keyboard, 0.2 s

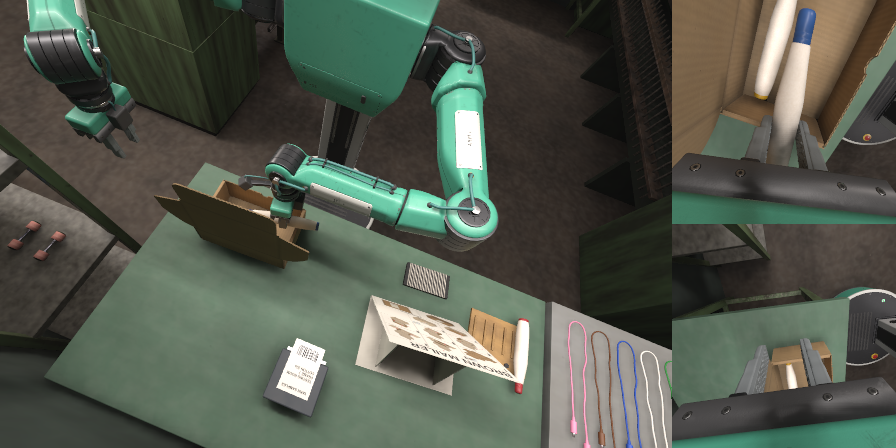R -376 581 443, -1 100 0, 30 0 95, 38. L -25 729 362, -1 100 -9, 17 9 98, 28. Base. Camera 864, 14 89 43, 99 -15 0

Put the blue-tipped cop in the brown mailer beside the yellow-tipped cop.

L> a55 f1 w14 e6 x2
